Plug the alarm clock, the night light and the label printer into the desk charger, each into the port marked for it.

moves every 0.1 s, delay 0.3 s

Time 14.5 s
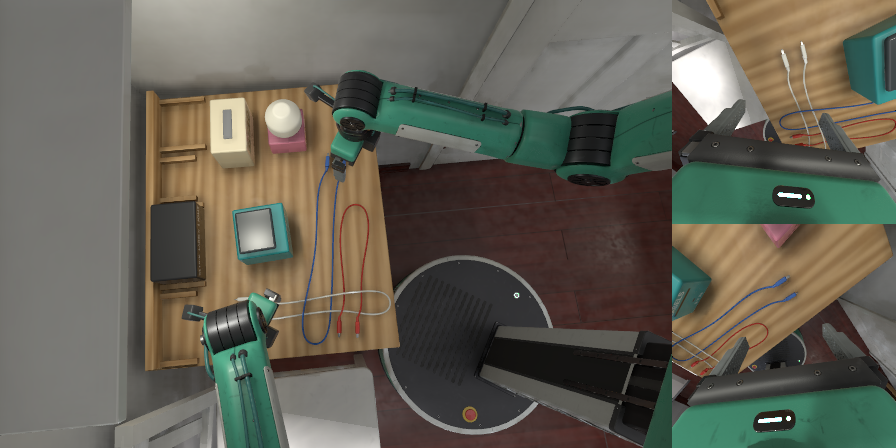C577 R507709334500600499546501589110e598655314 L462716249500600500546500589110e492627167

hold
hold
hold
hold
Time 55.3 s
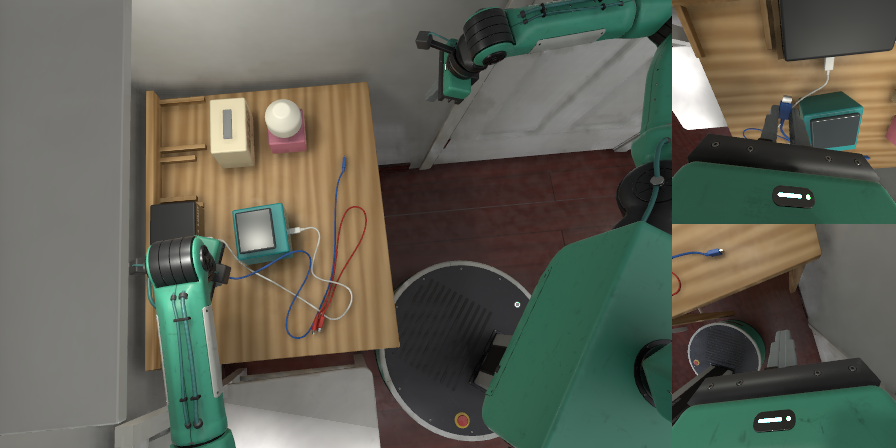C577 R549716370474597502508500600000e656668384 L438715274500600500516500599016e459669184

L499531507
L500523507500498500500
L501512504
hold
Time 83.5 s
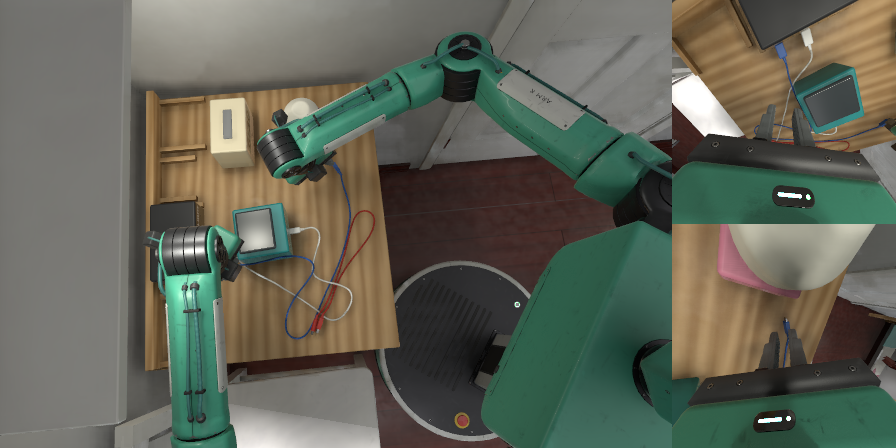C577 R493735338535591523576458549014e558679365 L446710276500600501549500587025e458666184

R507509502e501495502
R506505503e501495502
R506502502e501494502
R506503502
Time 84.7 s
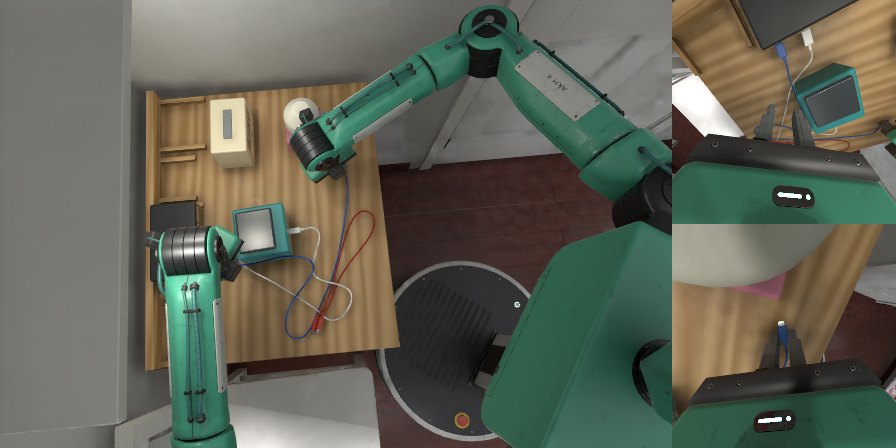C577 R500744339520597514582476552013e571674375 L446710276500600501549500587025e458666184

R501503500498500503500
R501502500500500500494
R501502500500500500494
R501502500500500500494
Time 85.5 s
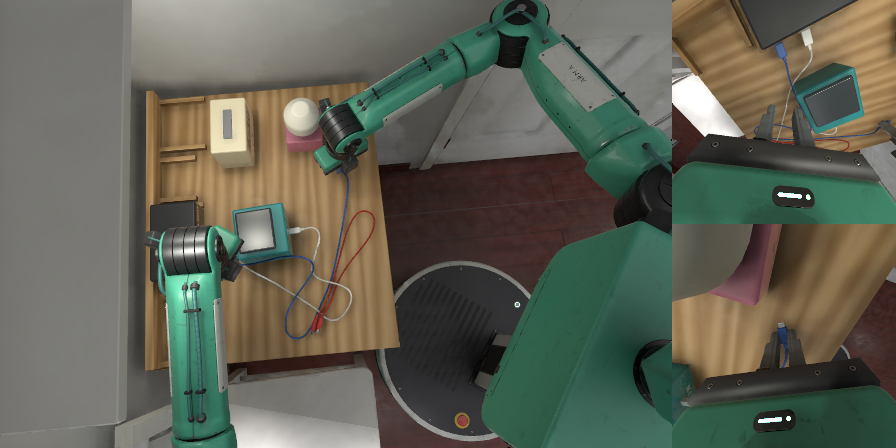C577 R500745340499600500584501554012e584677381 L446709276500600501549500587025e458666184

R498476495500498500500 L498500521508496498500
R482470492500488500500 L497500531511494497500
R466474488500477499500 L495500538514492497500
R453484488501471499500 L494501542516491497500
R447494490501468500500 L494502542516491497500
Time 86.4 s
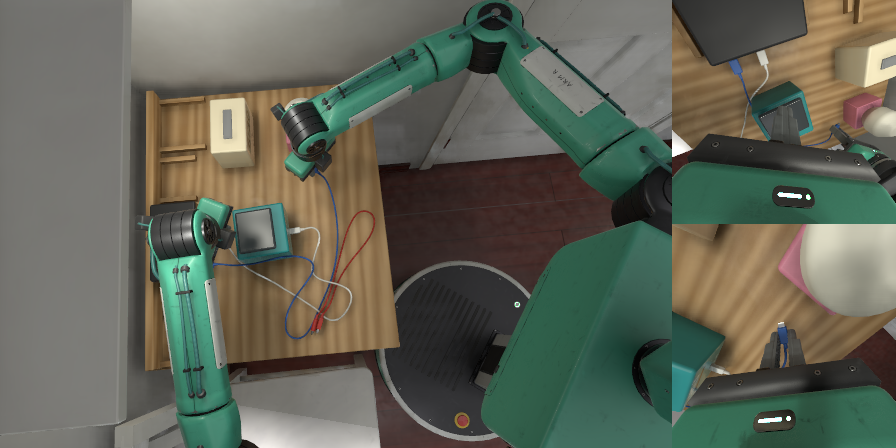C577 R481733334501600500556499583012e567671373 L442710297504596527535473590000e460673193

R477505536500473501500 L494499543517491497500
R490506537501481501500 L494498543517491497500
R498506532501490501500 L494499543516491496500
R500505525 L494499543516491497500
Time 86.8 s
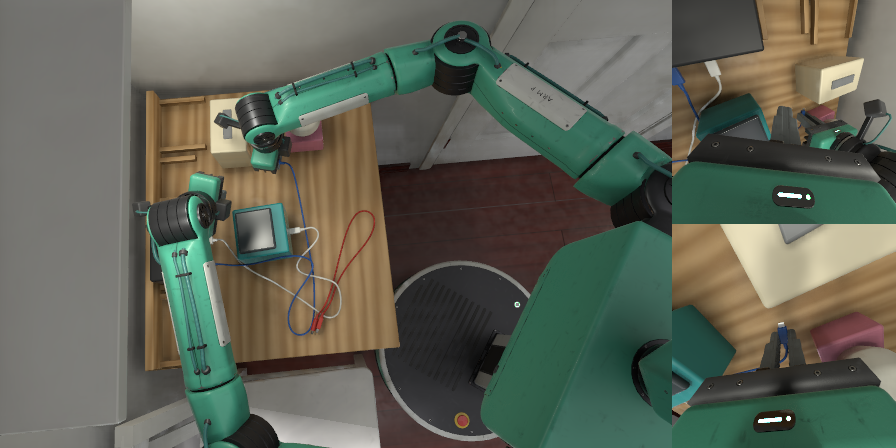C577 R461734341501600499511500599012e553670362 L439711316504587549521452585000e462678201

R500502514 L494499542516491497500
R500500505 L493498541516491497500
L494500536515492497500
L495502529512493498500
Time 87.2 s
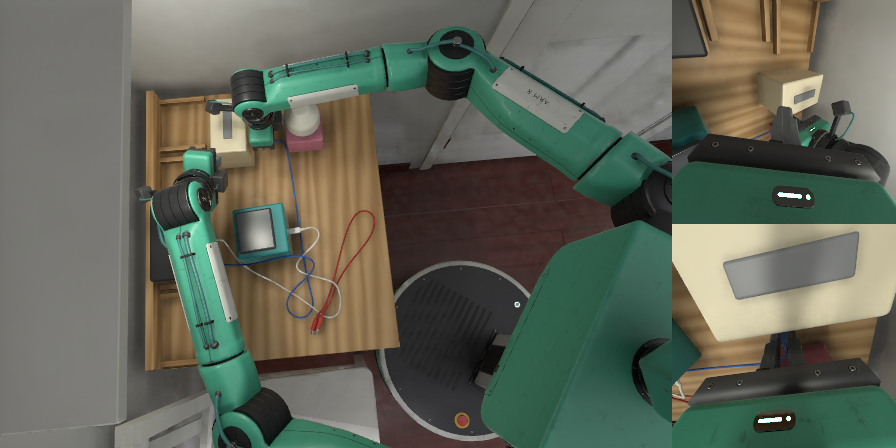C577 R458737354500600500493500600012e552671361 L436711334500574568508433573000e466684210

L497508517508496499500
L500513507504498500500e506507507
L500510500
L500503499
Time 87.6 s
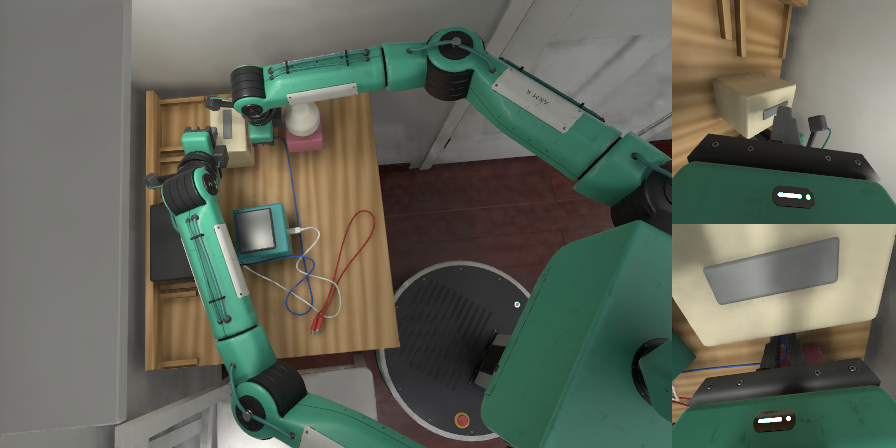C577 R458737356500600500493500600012e551671361 L433711350495559581497419559000e471689220

L501499499
hold
hold
hold
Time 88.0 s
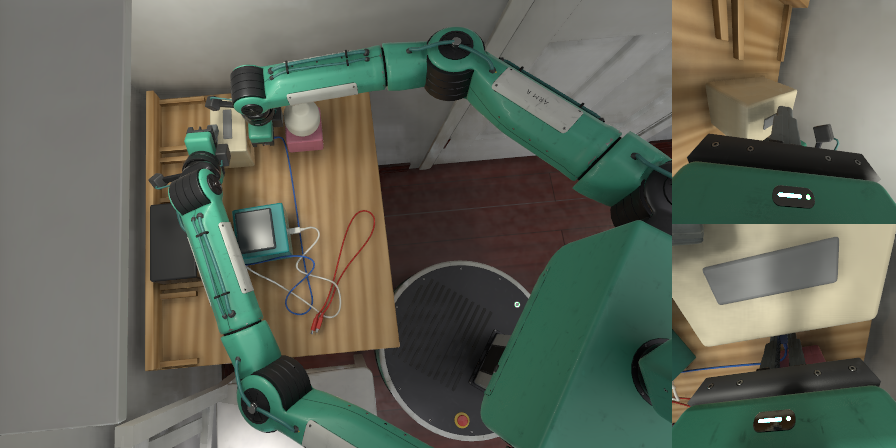C577 R458737356500600500493500600012e551671361 L433715352494556583496417556000e473691221

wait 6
L501499498
hold
hold
L501498499
hold
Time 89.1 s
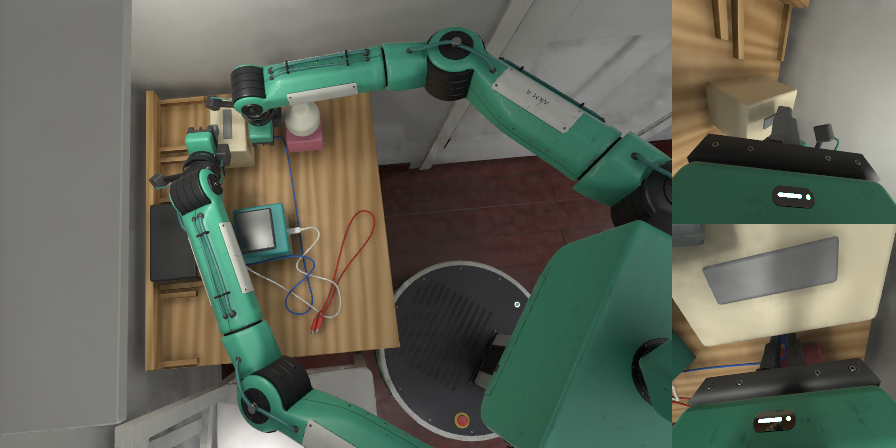C577 R458737356500600500493500600012e551671361 L433715352494556583496417556000e472691221

L501499499
R498498502 L501504499
R494498504 L501509499500501500500
R492498504 L501510499
R493498501 L501507499
R496498500 L501504499
L501505499
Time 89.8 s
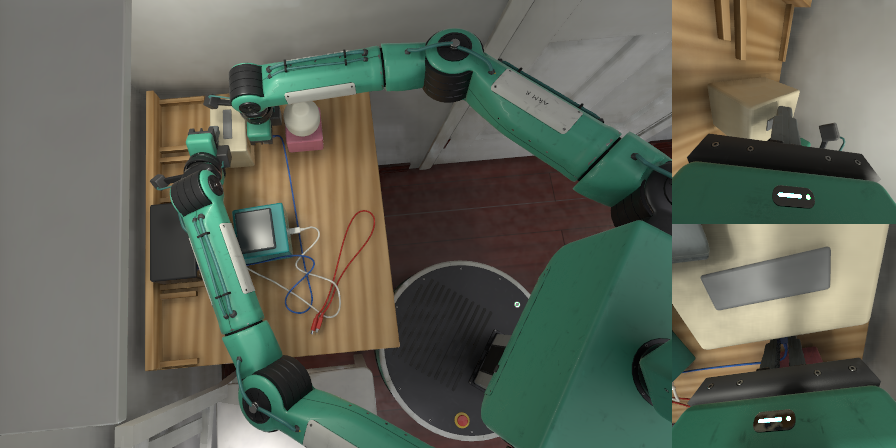C577 R456737357500600500493500600012e550671359 L433717352494556583496417556000e473692221

L501506499
hold
hold
hold
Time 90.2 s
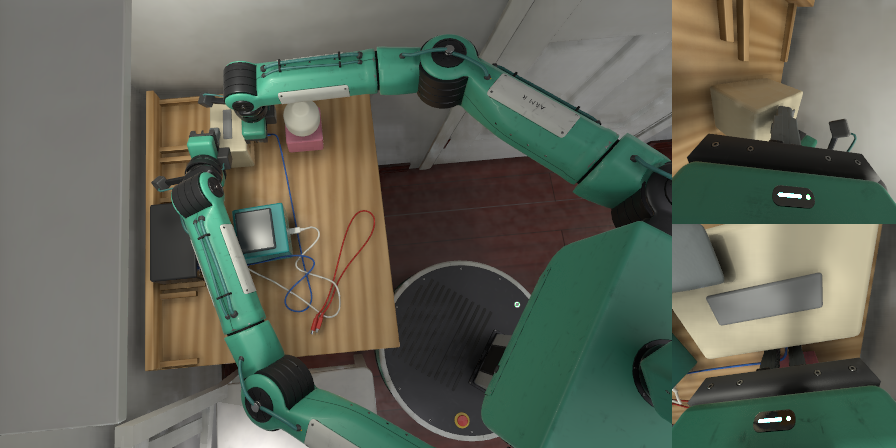C577 R454737357500600500493500600012e548671357 L433719352494555583496417555000e474693221

R499500499 L501507499
R498500499 L501509499
R496500499 L501510499
R495499500 L501511499
R494499500
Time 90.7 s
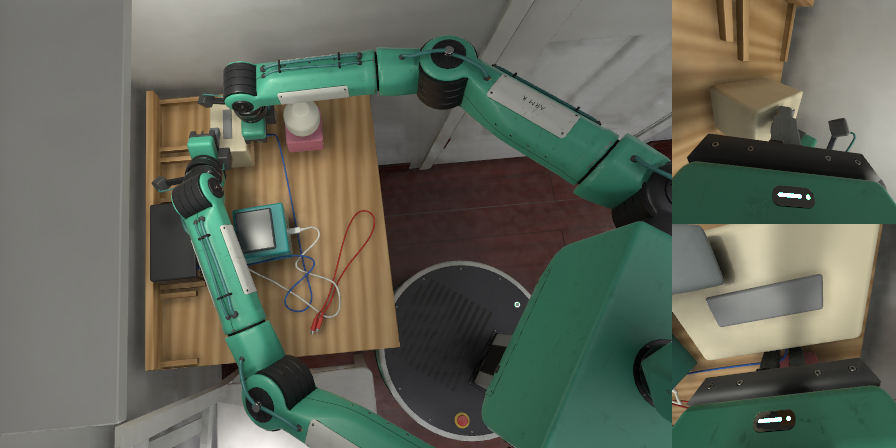C577 R454737357500600500493500600012e548671357 L433719352494555584496416554000e474693221

R493499500
R492499499
R492499499
hold
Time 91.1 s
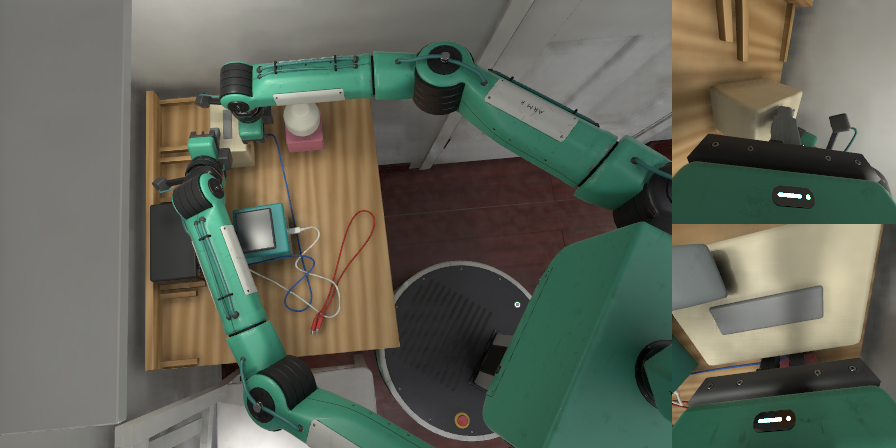C577 R453737357501600500493500600012e545671354 L433719352494554584497416554000e474694221

hold
R498500499
R502500499
R503499499
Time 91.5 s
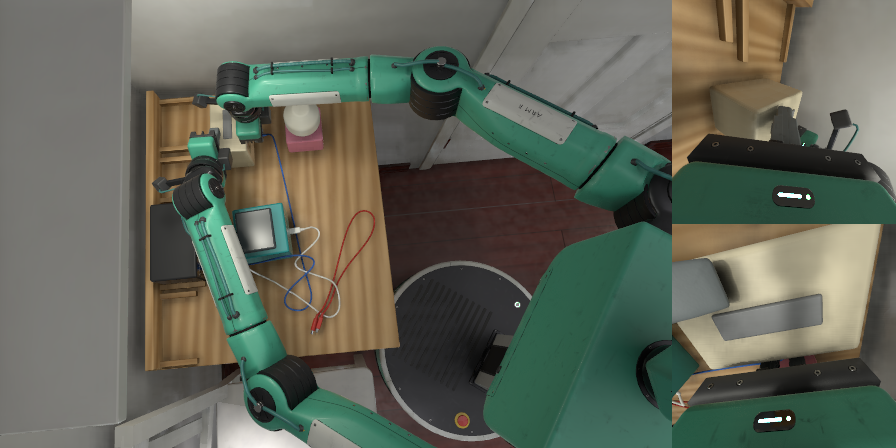C577 R452737357502600500493500600012e543671352 L433719352494554584497416554000e474694221

R502499499
hold
hold
R501499499500500500514
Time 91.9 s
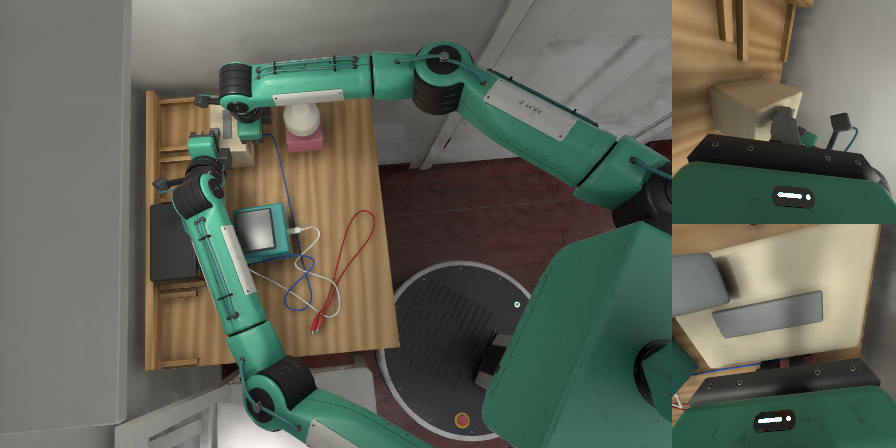C577 R452737357499600501493499600012e545671354 L433719352494554584496416554000e474694221

R502499499500500500509
hold
hold
hold
hold
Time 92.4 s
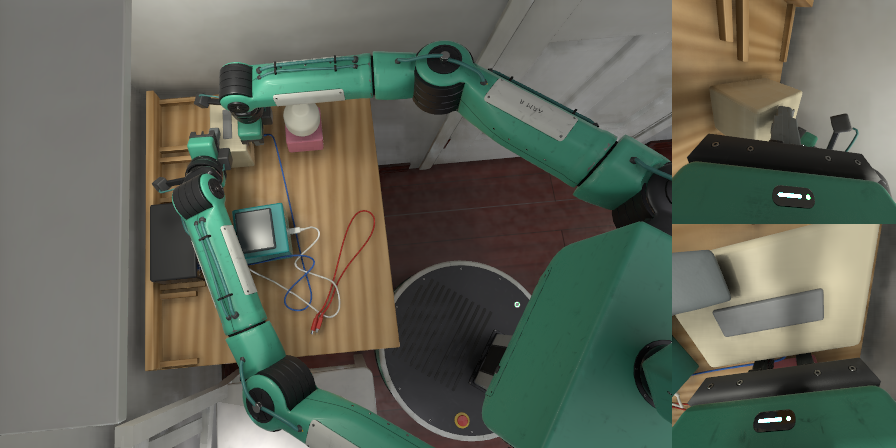C577 R452737357499600501493499600026e546671354 L433719352494554584496416554000e474694221

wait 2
R504488499e502492504 L501500499
R508476496500499500500e505486510 L502487497
R512468485500494500500e509484513 L502473486
R514467470499489500496 L503466473
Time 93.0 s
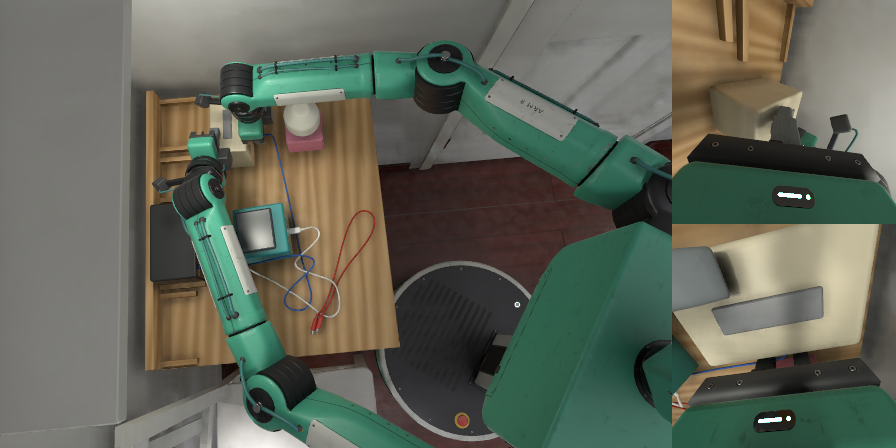C577 R453737357500600501493499600021e546671355 L433719352494554584496416554000e474694221

R515477458500487500500 L504475459
R516490452500486500500 L504487452
R520499451500485499500 L503494448e490505450
R526500453500485499500 L503494448e492503450
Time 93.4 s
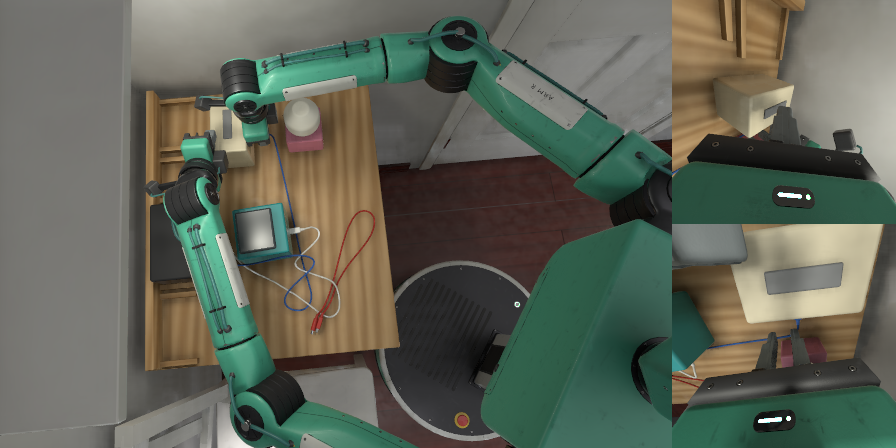C577 R457724349499600500482500598017e550664361 L433709344494556583496417556000e470691215

R532500457499486499500 L504494448e496503451
R536500460499486499500 L505494448e499503452
R537500461499486500500 L504493448e501501452
R535500460500485500500 L504494448e503500451
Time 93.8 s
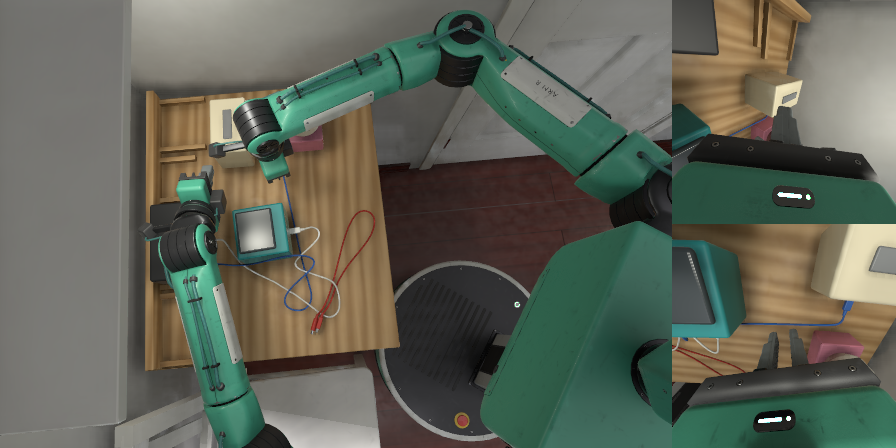C577 R466723329499600501462499592017e553664364 L434706323494556583496417556000e465692193

R529500456500485499500 L504494449e505499453
R523500452500485499500 L504494448e507496453
R515500450499485499500 L504494448e509494453
R508500449499485500500 L504493448e511492453
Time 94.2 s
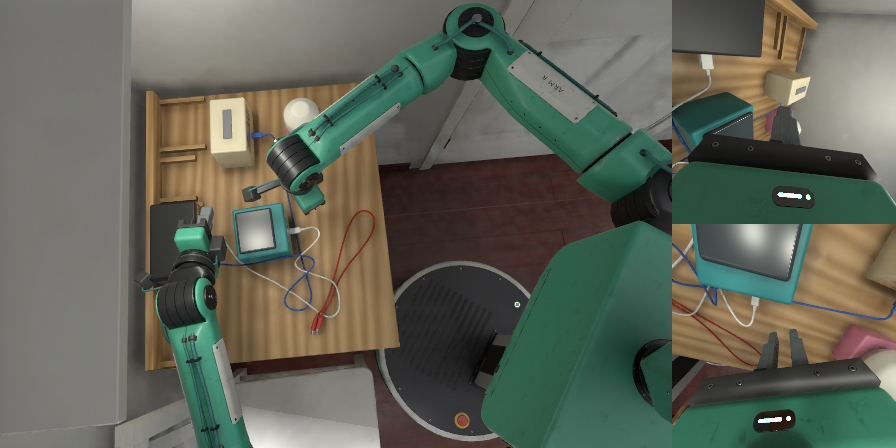C577 R481723312499600501443499582017e558665367 L436703301494556583496417556000e466693171

R504500448500486500500 L504494449
R502500447500486500500 L504493449
R501500447500486500500e472501467 L504494448
R501501448500486500500e474499467 L504493449
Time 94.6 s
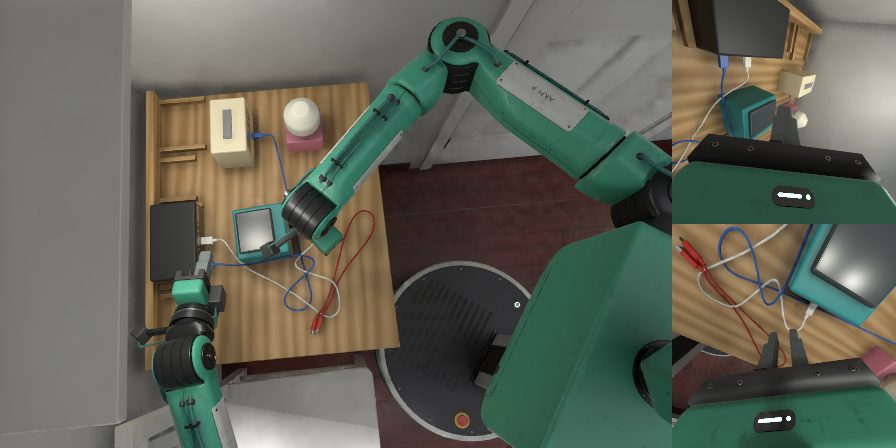C577 R487723291499600500427499568017e551666362 L438700279494556583496417556000e470690150

R501504449499486500500 L504493451
R501508450499486500500 L504494454500500500500
R501513453500487500500 L504495464
R501517458500488500500 L503496475
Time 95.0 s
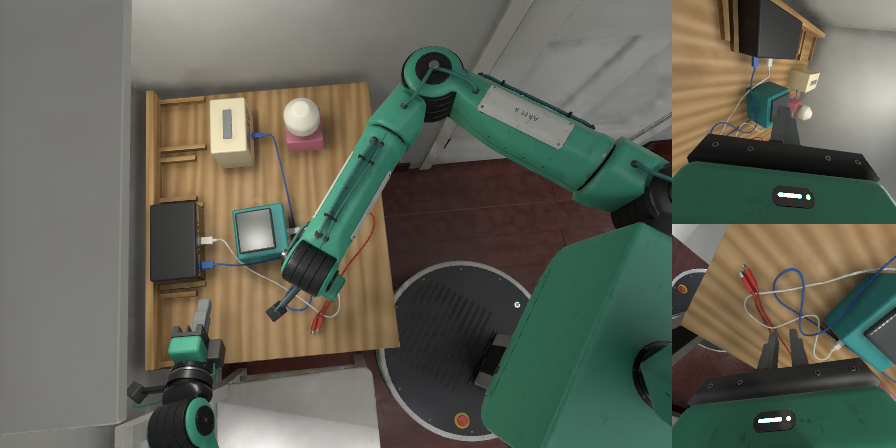C577 R487724268500600501414499551017e540666348 L439698257494556583496417556000e478684130

R500519474499491500500 L502497488
R501518488 L501498497
R502512497
R501503500500500501500
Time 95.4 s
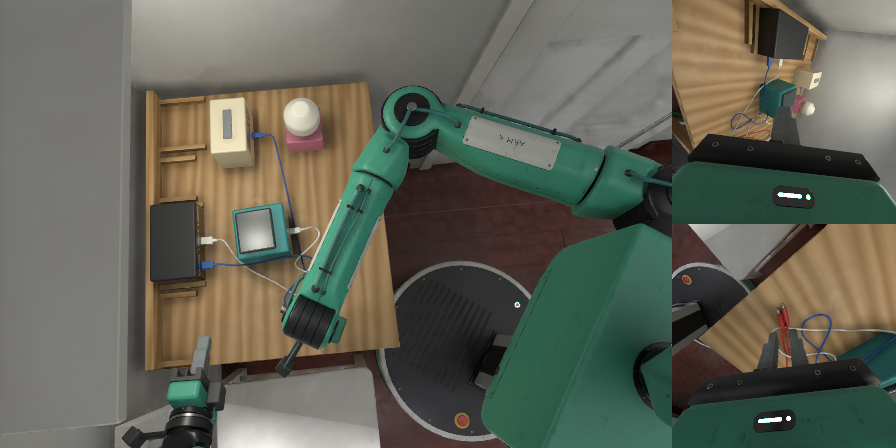C577 R487730249500600501406500534017e532669333 L440696243494556583496417556000e486677117

hold
hold
R501499500 L501499500
hold
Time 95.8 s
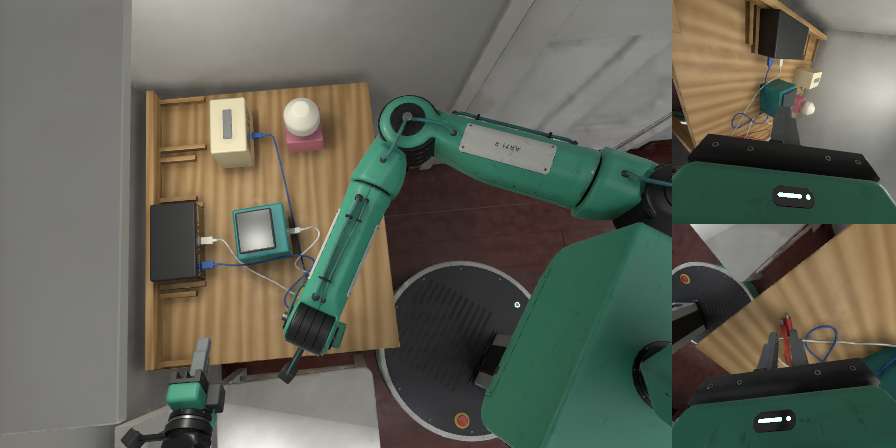C577 R487735247500600500405500532017e531673330 L440696243494556583496417556000e486676116

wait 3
L502499501
hold
hold
L501499501
hold
hold
R502500500
R502503501500499500500
R502505501
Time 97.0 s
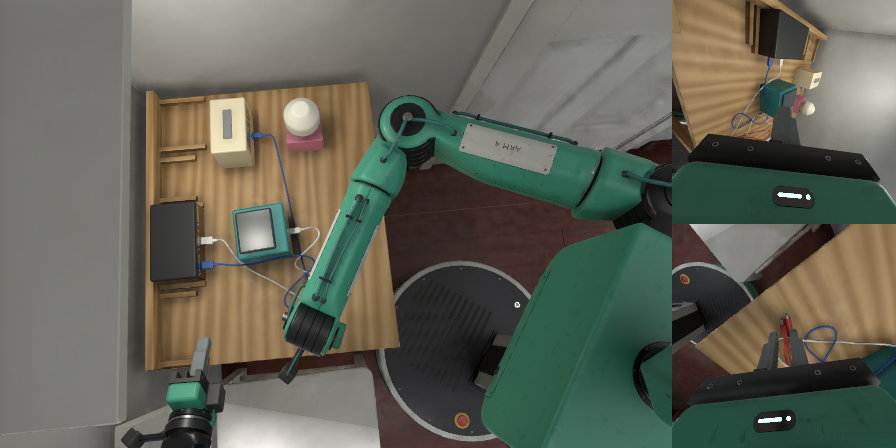C577 R487735247500600500405500533017e531673330 L440696243494556583496417556000e486677116

R501505501500499500500
R502505501
R502505501500499500500
R502505501
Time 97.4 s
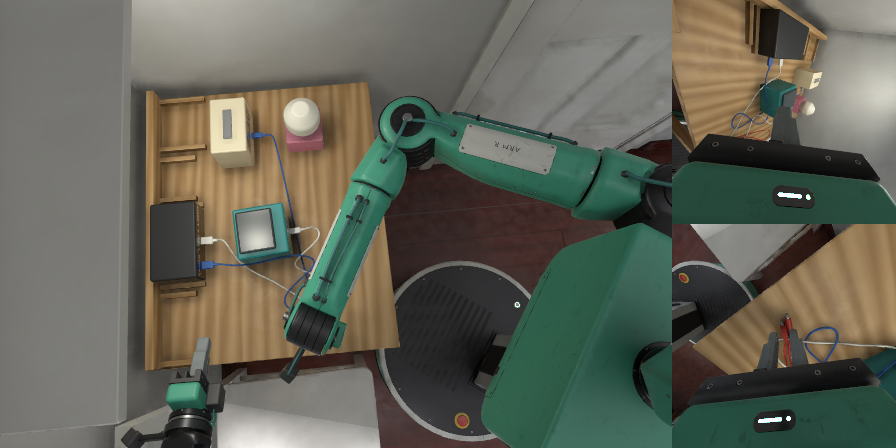C577 R487736248500600500405500532017e531673330 L440696243494556583496417556000e486677116

R501505501e500500500
R501505501
R501504501500499500500
R502505501
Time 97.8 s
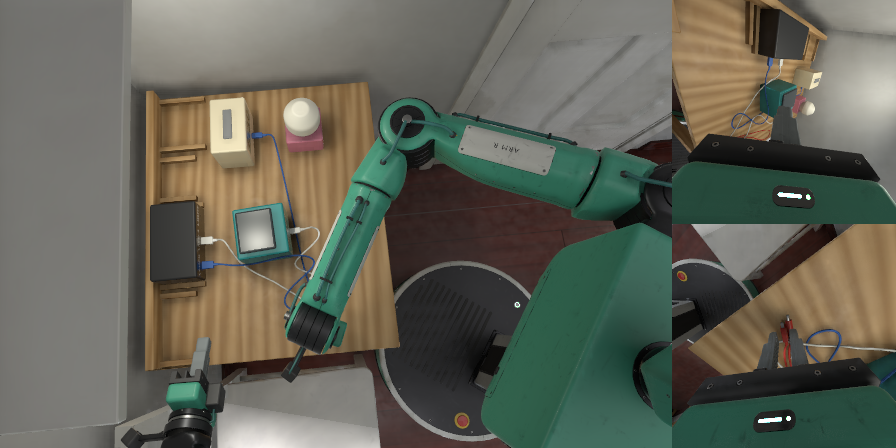C577 R488739248500600500405500530017e531675330 L440696243494556583496417556000e486677116

R501505501
R501505500
R501504500
R501499500
